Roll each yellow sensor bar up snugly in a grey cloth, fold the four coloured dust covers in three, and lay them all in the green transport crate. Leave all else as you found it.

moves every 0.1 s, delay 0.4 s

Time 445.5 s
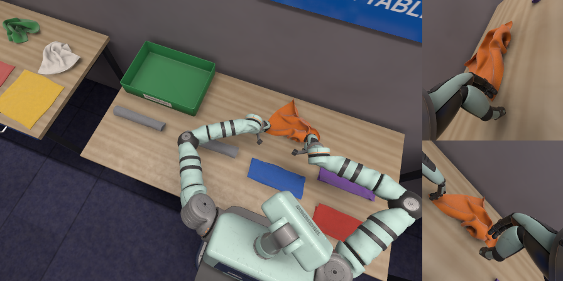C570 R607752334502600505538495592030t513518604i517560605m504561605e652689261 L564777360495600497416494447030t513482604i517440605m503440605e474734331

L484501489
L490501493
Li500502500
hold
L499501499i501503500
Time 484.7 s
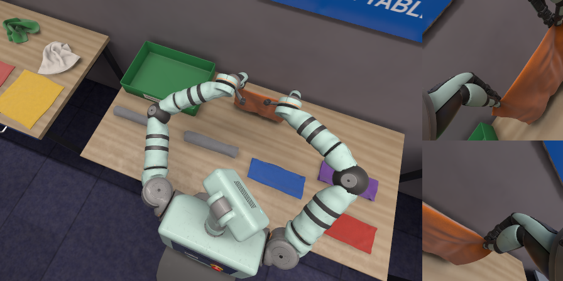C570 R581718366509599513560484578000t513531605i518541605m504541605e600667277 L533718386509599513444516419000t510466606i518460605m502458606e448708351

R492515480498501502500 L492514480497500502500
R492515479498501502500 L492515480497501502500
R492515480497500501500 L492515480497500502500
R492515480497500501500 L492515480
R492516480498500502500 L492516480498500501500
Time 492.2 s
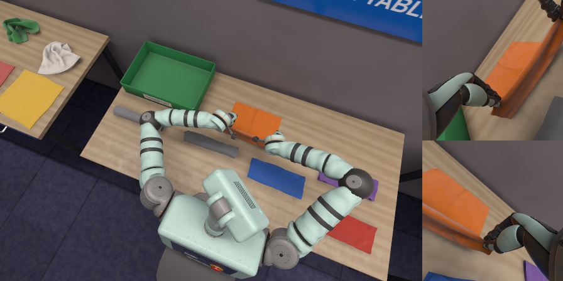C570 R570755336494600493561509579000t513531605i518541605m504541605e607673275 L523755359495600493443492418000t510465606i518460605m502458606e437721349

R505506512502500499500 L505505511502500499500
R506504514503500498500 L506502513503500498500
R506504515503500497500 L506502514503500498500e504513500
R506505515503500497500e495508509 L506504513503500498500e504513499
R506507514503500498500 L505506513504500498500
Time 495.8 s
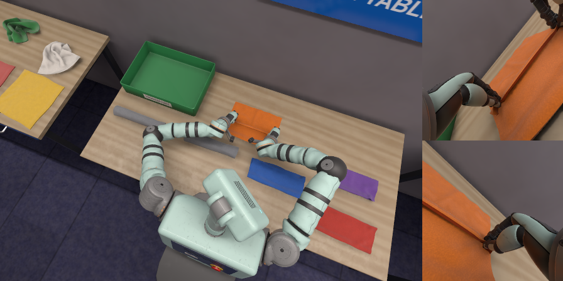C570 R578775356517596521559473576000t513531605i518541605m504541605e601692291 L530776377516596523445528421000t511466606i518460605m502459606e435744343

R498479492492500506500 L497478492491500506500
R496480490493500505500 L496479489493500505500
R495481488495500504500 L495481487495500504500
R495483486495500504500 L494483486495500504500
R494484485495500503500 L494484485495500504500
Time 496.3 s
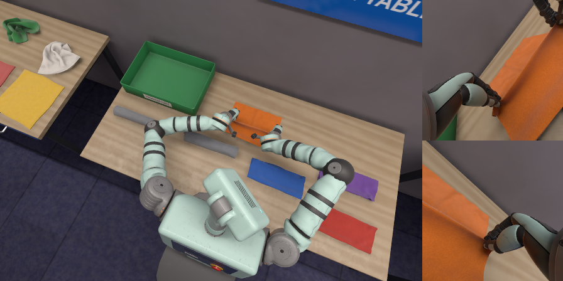C570 R578768353507599508561489579000t513531605i518541605m504541605e604685286 L529768375506599508443511418000t511466606i518460605m502458606e439736347

R494485484496500503500 L494485484495500503500
R493486483496500503500 L493487483496500503500
R493487481495500503500 L493488482496500503500
R493490481495500503500 L493491481496500503500
R493493482496500503500 L492494481496500503500
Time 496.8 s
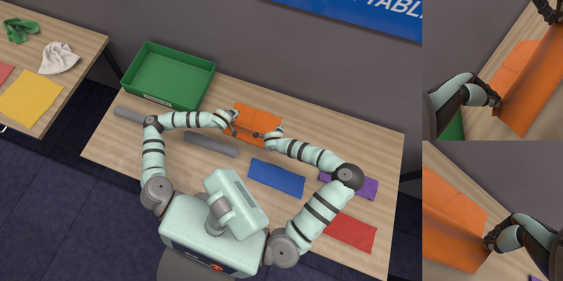C570 R575759346500600500561500579000t513531605i518541605m504541605e606678280 L526759367500600499443499418000t511465606i518460605m502458606e439728349

R493499481497500503500 L492500481496500503500
R493505482497500502500 L493507481497500502500
R495511488e498502504 L495513487498500501500
R498514496500500500500 L498516495
R501512503501500499500 L501514502501500499500
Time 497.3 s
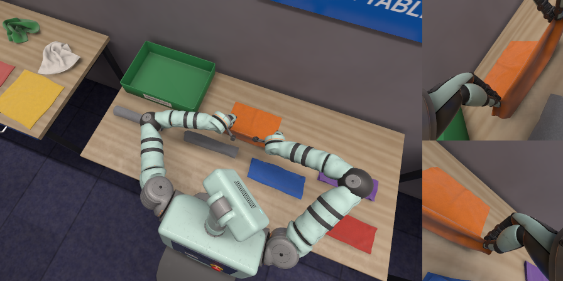C570 R571755337495600493561509579000t513531605i518541605m504541605e607674276 L522756358495600493443491418000t511465606i518460605m502458606e437723349

R504510508502501498500 L503510508502500498500
R506508514503500498500 L505506513503500498500
R508506519504500498500 L508504517504500498500
R508506518504500497500 L508504518504500498500
R507508517504500497500 L507506516504500498500
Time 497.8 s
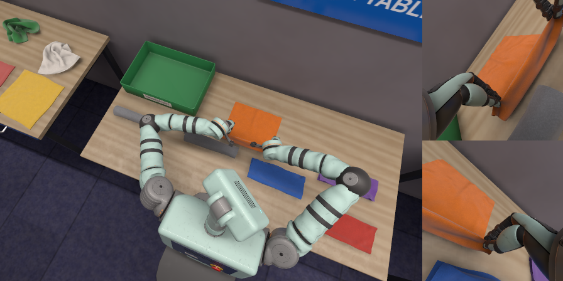C570 R570763335495600493561509579000t513531605i518541605m504541605e606676278 L521764356495600492443491418000t511465606i518460605m502458606e436728348

R506509516504500497500 L506508515504500497500
R506511514504500497500 L505509514505500497500
R505513511505500497500 L504512511505500497500
R503515508505500497500 L504514508505500496500
R502513505505500497500 L502513504505500497500
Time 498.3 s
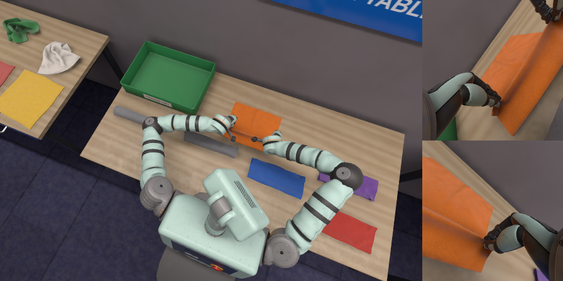C570 R574768346500600499561501579000t513531605i518541605m504541605e605682283 L525768366499600498443498418000t511465606i518460605m502458606e438733347

R500510502504500498500 L500510501503500498500
R500504499502500499500
L500500498501500499500
R500499499
hold
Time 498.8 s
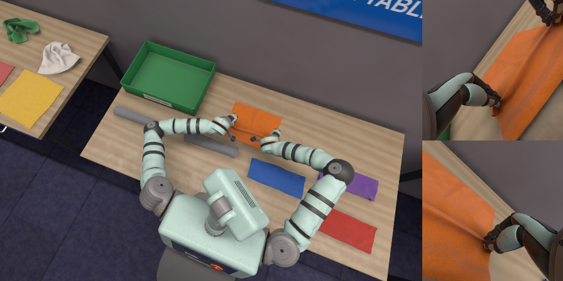C570 R576775350505600507561492579000t513531605i518541605m504541605e604689287 L527775370504600506443507418000t511465606i518460605m502458606e437739345

hold
hold
R500497499503500497500 L499498500503500498500
R500496499506500495500 L499496500507500496500
R499495499510500492500 L499495499511500493500
R499496498512500490500 L499496498513500491500
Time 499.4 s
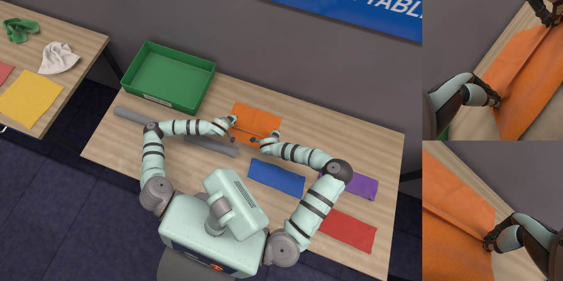C570 R576776350505600507561491579000t513531605i518541605m504541605e604689288 L527776370505600507443509418000t511465606i518460605m502458606e437740345

R499497498513500490500e497515507 L498498497514500490500
R498499498514500490500e502524506 L498499497514500490500
R499500498512500491500 L500500498512500492500
R499501498508500494500e500518504 L500501498509500494500
R500500498504500497500
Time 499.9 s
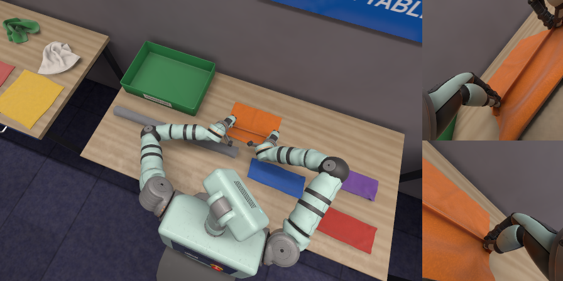C570 R576774351520595525558468575000t513531605i518541605m504541605e601692290 L527774371518595526446532422000t511466606i518460605m502459606e431745341

hold
R500499499501500499500
L500498499501500500500
hold
hold
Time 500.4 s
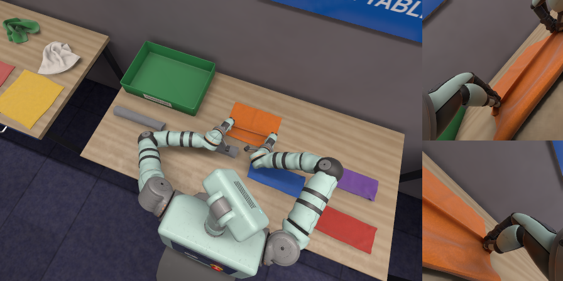C570 R576774351529589537554454570000t513531605i518541605m504541605e602699292 L527775371526589538450547427000t511466606i518460605m502459606e429750338

Ri498488494m500495497 Li499511495
Rt501513495i499495497m499501498 Lt503485495i500505498m502501498
Rt500499498i500508500m499511500 Lt502502499i501491501m501491500
Rt500489499i500516501m500515500 Lt503512499i501484501m500482501
Rt500487500i499517500m500513500 Lt503514499i500481500m501486499
Rm500510501 Lt502516499i500485499m501489499
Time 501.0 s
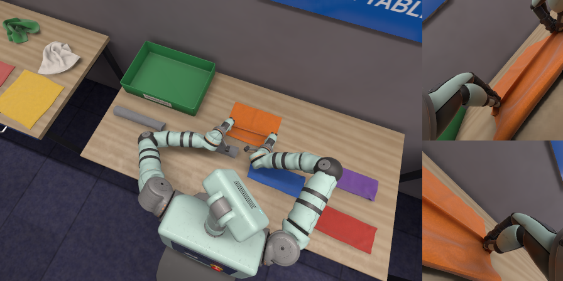C570 R576774351529588537554453570000t513531605i518541605m504541605e601699292 L527775370526588539450547427000t510466606i516460605m502459606e429750338

Rm500505500 Lt500508499i500493499m501496499
Ri500501500 Li500499500
Rm500501500
hold
hold
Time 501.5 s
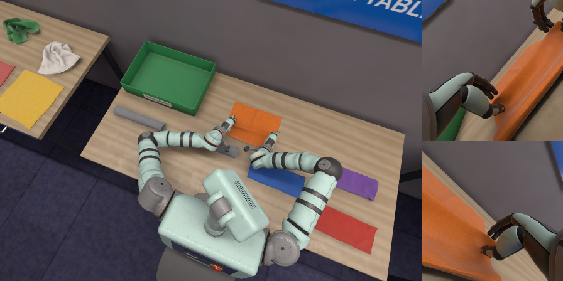C570 R576775351529588537554453570025t512520604i517559605m503557605e601699292 L527775371526588539450547427026t513479605i518441605m504441605e429750338

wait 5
R500493498499499502500 L500493498498500501500
R500486497497497503500e513495490 L500487497497499502500
R499482495495495504500e518494485 L499482496495497503500
R499481494493494505500e516489484 L499480494492496504500
R499482493491494506500 L499481493491495505500
R498484492490493506500 L498484493490495506500
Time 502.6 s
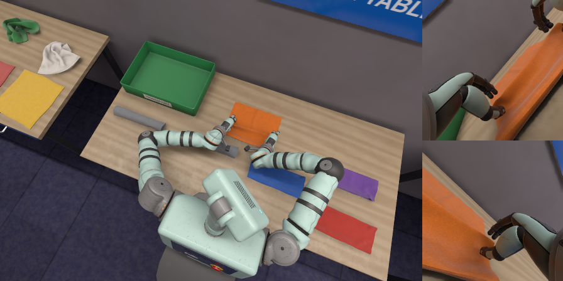C570 R576772350526590536553456572028t512519605i517559605m503559605e604697290 L527772370525590537450545426028t513481604i518441605m504440605e429749339

R497486492490493506500 L498486493489495506500
R497489491489493506500 L498488492489495506500
R497493492490494505500 L498492493491495506500
R497495493493496504500 L498495495493496505500
hold
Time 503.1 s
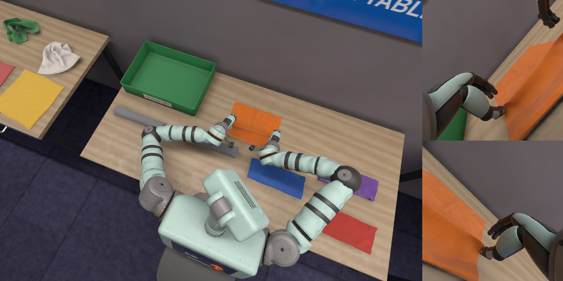C570 R575764347514596524548472583027t512519605i517559605m503559605e610691282 L526765367515596524453528417028t513481604i518441605m504440605e434744342

R499498498499500501500 L499498498
hold
hold
R499502498499499500500 L498502497498499501500
R497506496497498501500 L496506495497498502500
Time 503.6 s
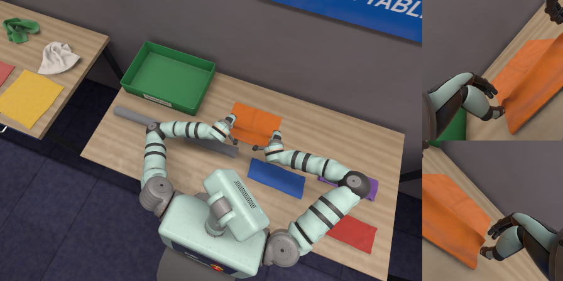C570 R573762344506599512543486589027t512519605i517559605m503559605e614687277 L525762364506599512457514411028t513481604i518441605m504440605e439741345

R496510495495497502500 L495510493496497502500
R495514494495496502500 L495513493495497502500
R495516494496497502500 L495516493495497502500
R496516495497499502500 L496516494496498502500
R498516496498500501500e498509506 L498516496
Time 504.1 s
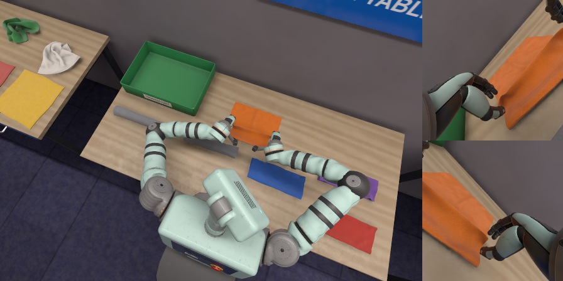C570 R573764343504599509542490590027t512519605i517559605m503559605e614688277 L524765363504599509458510410028t513481604i518441605m504440605e439741345

R499516497 L498516497
R499513498499500500500 L499514497499500500500
R499509499 L500509498
L500504499
R500500498
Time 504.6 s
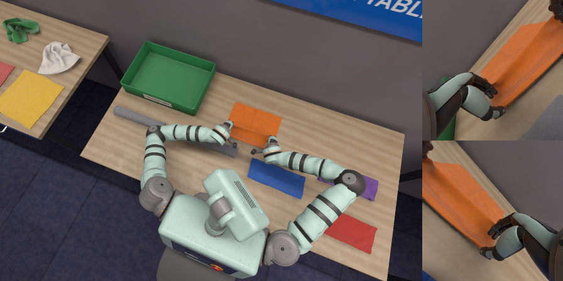C570 R571775340501600503539497592027t512519605i517559605m503559605e614694280 L522775360501600503461503408028t513481604i518441605m504440605e438746343

Rt500501500
hold
Rt500503500i500497500m500498500 Lt500499500i500503500m500502500
R500500501t500505500i500495500m500495500 L500500500t500496500i500505500m500504500
R501500502t500505500i500495500 L501500501
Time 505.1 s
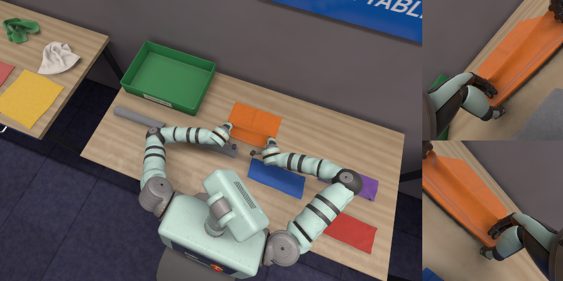C570 R571778340501600502539497592027t512519605i517559605m503559605e614695280 L522778360501600502461503408027t513481604i518441605m504441605e438747342

R501500502t500505500i500495500m500495500 L501500501i500505500m500504501
R501500501t500505500i500495500m500495500 L501500501500500500500t500497501i500505500m500504501
R501500501t500505500i500495500 L501500502i500505500m500504501
R501500502t500505500i500494500m500495500 L501501502t500497500i500506500m500505500
R501500502t500506499i500494499m500495500 L501501501t500495500i500506500m500505500
R501501502t500507499i500494499m500495500 L501501501t500494500i500506500m500505500
Rt500506500i500494500m500495500 Lt500495500i500507500m500504501
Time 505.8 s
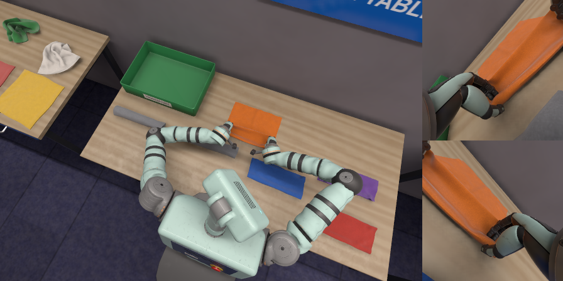C570 R571777341501600503539497592015t513525605i517553606m503552605e613695281 L522778361501600503461503408017t513477604i518447606m504446605e439747342

R500500499m500496500 L500502500t500493499i500507499m500505500
Rt500506499i500494499m500495500 Lt500492499i500507498m500505500
Rt500508499i500492498m500495500 L499501499t500495499i500503499m500501500
Rt500505499i500497499m500495500 Lt500489497i499505498m500502499
Rt501508498i500495499m500499499 L500502500t501483494i499509496m500503498
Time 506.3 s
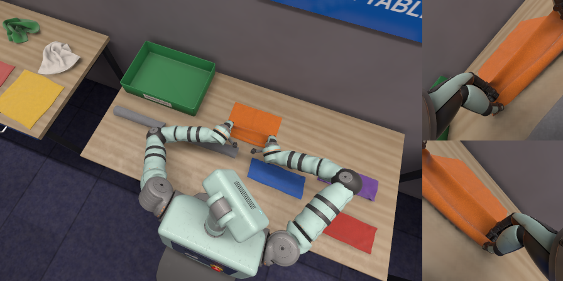C570 R571777342501600503539497592005t512529605i517547606m503546605e613696281 L523777362501600503461503408008t513474605i518454606m504453605e439747342

Rt501515495i499491497m501496498 Lt502480493i498512495m500505498
Rt502521492i498487495m501494497 Lt502481493
Rt502522492i498486494 Li497510495
Rm500493497 L499501500t502481493i495509496m500504498
R501501500
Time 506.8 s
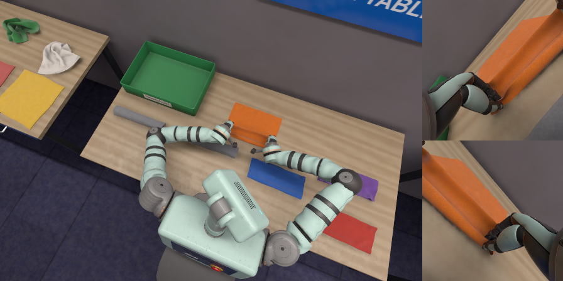C570 R571777342501600503539497592001t512530606i518544606m503543606e613696281 L523778362501600502461503408000t513470605i518459605m504457604e439747342

R501500500 L499500500i497511495
R501496500499500501500 L499496501499500501500m501504498
R501490500498500501500 L499489501498500502500
R502482502496500501500 L499481502496500502500
R503477503494500502500 L500476504495500502500m500505498
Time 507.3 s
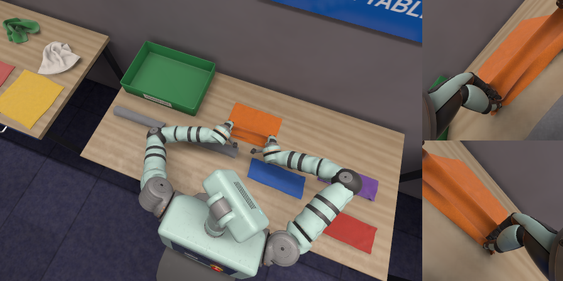C570 R571777342501600502539497592000t512531606i515543606m503543605e613696281 L523778362501600502461503408000t512468605i519459605m503458604e439747342

R503476506493500503500 L502476507494500503500
R504477509493500503500 L503477510493500504500
R506478512492500503500 L505477513492500504500
R507478514491500503500 L506478515491500503500
R507479515491500504500 L506479516491500503500
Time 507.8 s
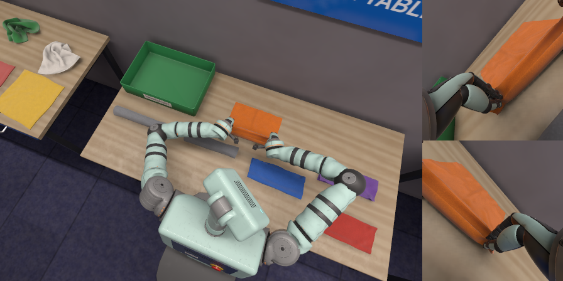C570 R572771343499600496539504592000t512531606i515543606m503543606e613691279 L523771363499600496461496408000t513468605i522461605m504458604e441742345

R506480515491500504500 L506480516491500504500
R507482516490500504500 L506481517491500504500
R508483517490500504500 L507482518490500504500
R508484518490500504500 L507484519490500504500
R508486519490500504500 L508486520490500504500
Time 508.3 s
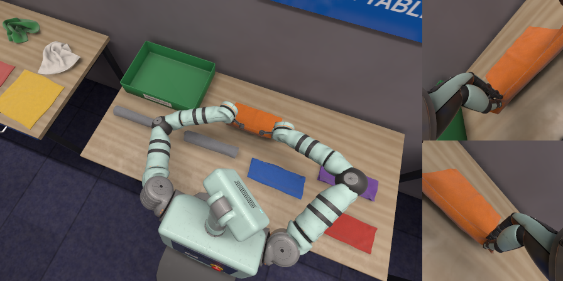C570 R575759351491597479538523590000t512532606i515543606m503542606e610686280 L526759371491597479463477410000t513468605i522461605m503458605e450729349

R509488520489500504500 L508488521490500504500
R508489519490500504500 L508489521490500504500
R507492516492500503500 L506491517492500504500
R505494510494500502500 L504494511495500503500
R502497503
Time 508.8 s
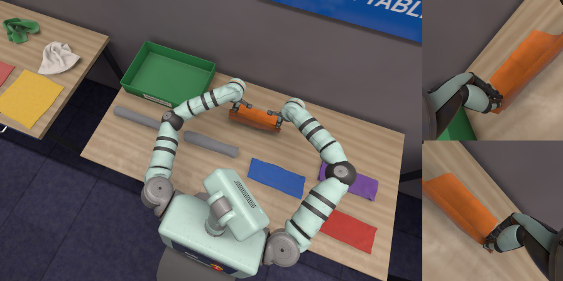C570 R579751360483591462535541584000t512532606i515543606m503542606e604688287 L530751380484591462465458416000t513468605i522461605m503458605e462721350

R500498499 L499498499500500500500
hold
hold
hold
hold
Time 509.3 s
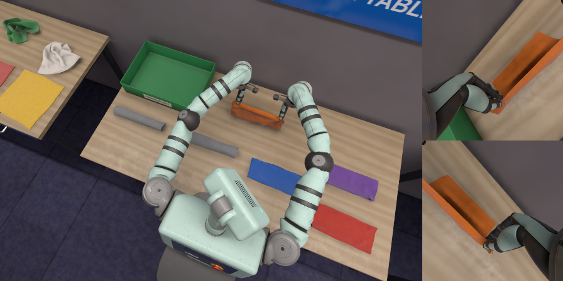C570 R582747367478583449532555577000t512532606i515543606m503542606e592695296 L533748388479584450468445423000t513467604i522461605m503458605e477713346

hold
hold
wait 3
R499500495 L497500495
R497501492499500500500 L496501492499500501500
R496502489498500500500 L495502488
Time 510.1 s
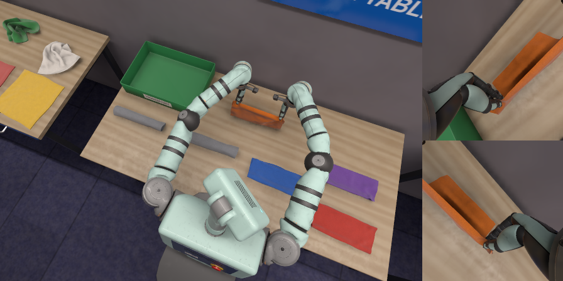C570 R582747367479584450532555577000t512532606i515543606m503542606e592695296 L533747388479584450468445423000t513467604i522461605m503458605e477713346

R495503486498500501500 L493503486498500501500
R494504485498500501500 L493504485
R495504485498500501500e505497497 L493504485498500501500
R496503488 L495502488498500501500
R497501491499500500500 L496501491
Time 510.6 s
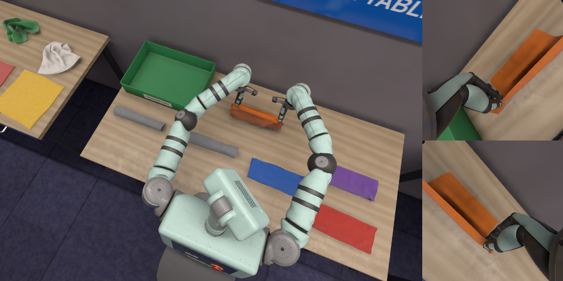C570 R580749364478583448532556576000t512532606i515543606m503542606e595693294 L532749384478583448468444424000t513467604i522461605m503458605e473716348

R498500494 L497500494499500500500
hold
hold
hold
hold
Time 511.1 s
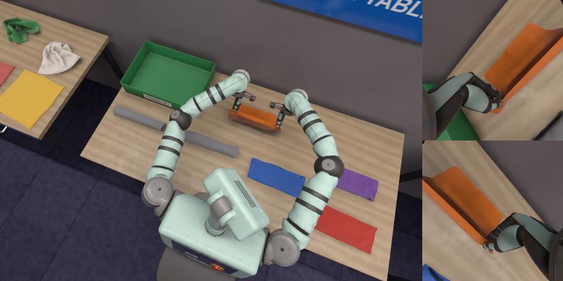C570 R578751359478581446532558575000t512532606i515543606m503542606e598691292 L530751379477582447469442425000t513467604i522461605m503458605e469718349

hold
R501497502501499500500 L501497503501500499500
R503496507503499499500 L503496507503500499500
R505497512505500498500 L504496512505501498500
R506497514506500497500 L506497515506501497500
R507497515507500497500 L506498516507500497500
R507498516508500497500 L506498516508500497500
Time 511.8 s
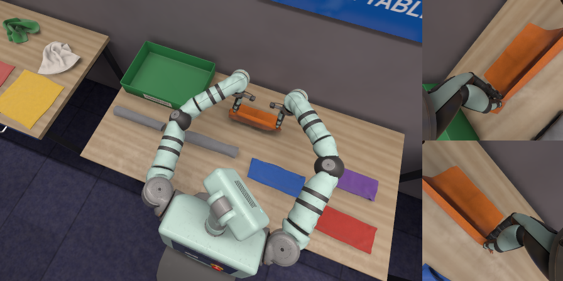C570 R579751360478582447531557576000t512532606i515543606m503542606e598692292 L530751380478582447468443424000t513467604i522461605m503458605e470717349

R507501517508500497500 L507500517509500496500
R508504517508500497500 L507503518509500496500
R507507515508500497500 L506507515508500497500
R504510511508500497500 L504509511508500497500
R502514505507500497500 L501514505507500497500
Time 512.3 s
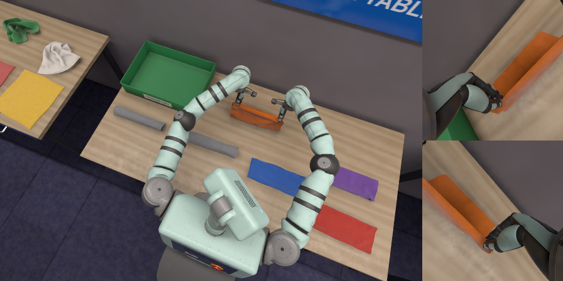C570 R583750369482589457534546582000t512532606i515543606m503543606e595694295 L534750390482589457465454418000t513467604i522461605m503458605e474717347

R500516499505500498500 L499517499505500498500
R498511494502500499500 L497511494502500499500
R496503489499500500500 L495503489498500500500
R494499483495500502500 L492499483495500502500
R491498478493500503500 L490498478493500503500
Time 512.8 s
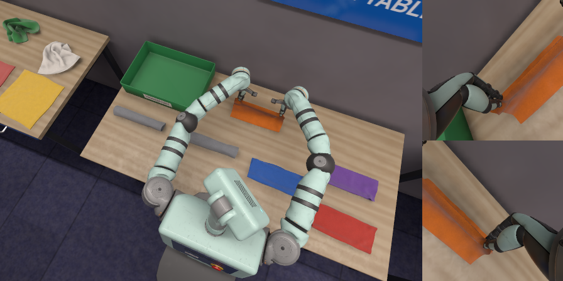C570 R586757376487594469536534587000t512532605i515543606m503543606e596698295 L537757397487594469463467413000t513467604i522461605m503458605e473722347

R491497478492500503500e502497498 L491497478492500503500
R492496480492500503500e500497499 L491496480492500503500
R493494482492500504500e499497500 L492493482491500503500
R493491482491500504500 L493491483491500504500
R493489483491500504500 L493490483491500504500
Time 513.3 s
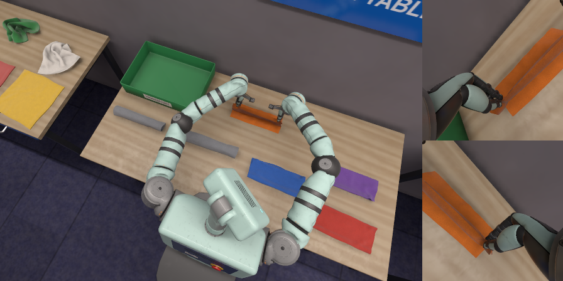C570 R583759368485592463535540585000t512532605i515543606m503543606e599695292 L534759389484592463464460415000t513467604i522461605m503458605e468724348

R494489483491500504500 L493489484491500504500
R495491486492500503500 L494490487493500503500
R496493490495500502500 L495492490495500502500
R497495495497499501500 L497494494496500501500
R499497497
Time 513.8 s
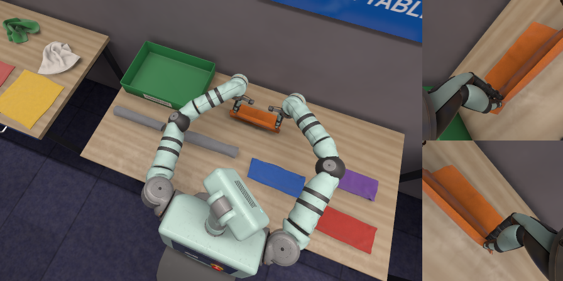C570 R578755359479584450532555577000t512532606i515543606m503543606e600692291 L530756379479584450467446423000t513467604i522461605m503458605e466721349

hold
hold
hold
hold
R501497503502501499500 L500498503502500499500
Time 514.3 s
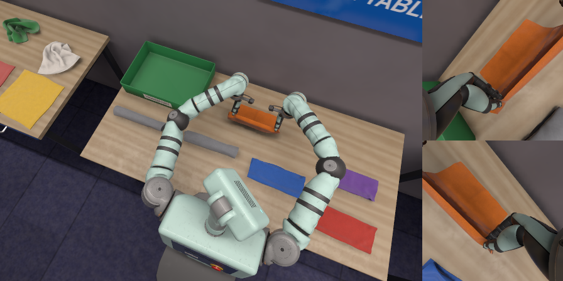C570 R577753355477579444530561574000t512532606i515543606m503543606e600691291 L528753376477579444469439427000t513467604i522461605m503458605e466719349

R504497508504501498500 L502497508505500499500e509505497
R506496513506500497500 L505496512507500498500e511505497
R507496516508500497500 L507496516508500497500
R508497517509500496500 L507497517509500496500
R508497518509500496500 L507497517509500496500
R507499518509500496500 L506498518509500496500
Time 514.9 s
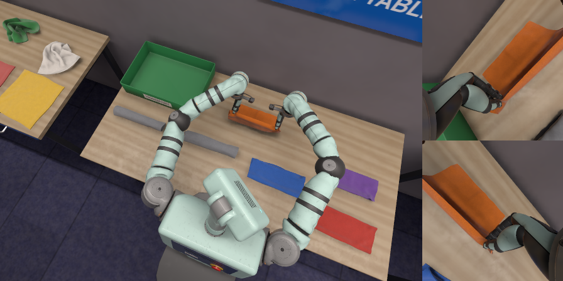C570 R579753359479583448532556576000t512532606i515543606m503543606e599691292 L530753380478583449468444423000t513467604i522461605m503458605e468720349

R508501518510501496500 L507500519510501496500
R508504518509500497500 L508504519510501497500
R508508517509500496500 L507507517509500497500
R506511513510500496500 L505510512510500496500
R504513507511500495500 L502512507511500495500
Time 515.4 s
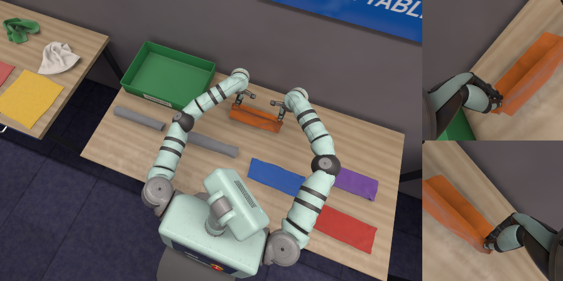C570 R583753369484591461535542583000t512532605i515544606m503543606e597693293 L534753390484591461465458416000t513467604i522461605m503458605e471720348

R501515502512500495500 L500515502512500495500
R499517497513500495500 L498517497513500494500
R496515489512500495500e511492490 L495515489512500494500
R493512481511500495500e510488490 L492512482511500495500
R492510477511500496500e509488490 L491510478511500496500
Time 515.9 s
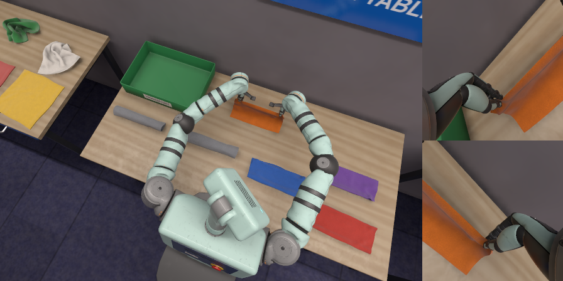C570 R586760378492598480538522590000t512532605i515544606m503543606e598696293 L538760398491598481462479410000t513467604i522461605m503458605e469726348

R491509477511500496500e508492491 L491509477510500496500
R491509477511500495500 L490509477510501495500
R492509478510500495500 L491509477511501495500
R492506479509500497500 L491507478509500496500
R492504478508500497500 L491504478508500497500
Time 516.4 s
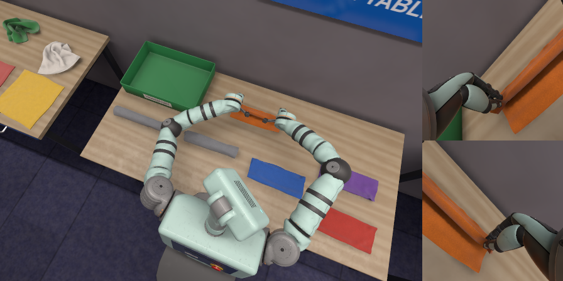C570 R584767371500600500539500592000t512532605i515543606m503543606e603691288 L535767391499600501462500408000t513467604i522461605m503458605e457735347

R491503478507500497500 L491502478507500497500
R491502478506500498500 L491502478505500498500
R491501479504500498500e503501498 L491501478504500499500
R491500479502500499500e501499499 L491500479503500499500
R492499479501500499500e502499498 L491499479e492504497
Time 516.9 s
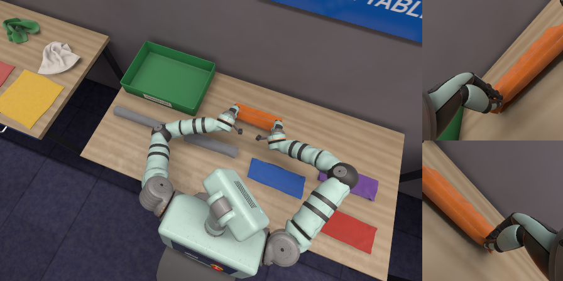C570 R578771359508598520538479590000t512532606i515543606m503543606e609691284 L530771379508598520462522410000t513467604i522461605m503458605e443745343

R492499479e502500498 L491499479e494502498
R492499479e501500499 L491499479
R492499479e501499499 L492499480
R494499483e501498499 L494498483
R495499488 L495499488
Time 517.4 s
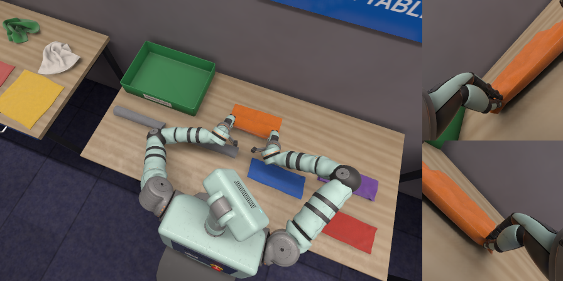C570 R574772349510596524538474589000t512532606i515543606m503543606e610691282 L525772369510596525463527411000t513467604i522461605m503458605e439749341

L497499493
R499499497
hold
hold
R501495499497500501500 L500495498497500501500
